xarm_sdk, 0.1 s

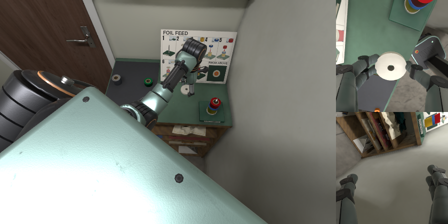R 165 -185 27, 77 36 -52, 57 -2 82, 126, tips 0 -75 146, 12 74 147, -12 74 147. L 532 266 184, 0 0 -100, -63 -78 0, 46, tips 0 32 145, 12 -31 146, -12 -33 146. Base. Head 39 61. Camera 102 41 822, 37 30 -88, 63 -78 0
right.set_servo_cartesian([165.1, -185.0, 27.4, 122.4, -12.9, 106.9])
right.set_gripper_position(850)
right.move_thumb(0.0, -74.9, 145.6)
right.move_index(11.5, 73.6, 146.7)
right.move_middle(-11.5, 73.6, 146.7)
left.set_servo_cartesian([532.4, 265.6, 184.5, -179.8, -0.1, -38.9])
left.set_gripper_position(312)
left.move_thumb(0.0, 31.5, 145.3)
left.move_index(11.5, -30.6, 146.3)
left.move_middle(-11.5, -33.2, 146.5)
base.move(0.0, 0.0, 0.0)
head.move(39.0, 61.3)

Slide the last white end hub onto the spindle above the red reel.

right.set_servo_cartesian([165.0, -185.0, 27.4, 122.3, -12.8, 106.9])
left.set_servo_cartesian([552.1, 214.4, 188.3, -179.9, -0.1, -39.3])
left.set_gripper_position(212)
left.move_thumb(0.0, 17.7, 141.9)
left.move_index(11.5, -21.1, 144.6)
left.move_middle(-11.5, -21.8, 144.7)
base.move(0.0, -0.1, 0.0)
